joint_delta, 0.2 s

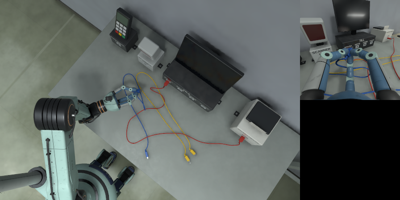R joints -37 48 127 66 -91 118, 490 99 141, 87 -48 -4, -44 -75 -49, 6, tips 0 -13 146, 8 4 144, -10 6 146. Torso joints 308. Base. Camera 375 -106 1199, 12 12 -99, 61 -79 -2

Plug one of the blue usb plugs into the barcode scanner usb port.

R526493530357495579494t499510495i497498498m508491494 B500500500
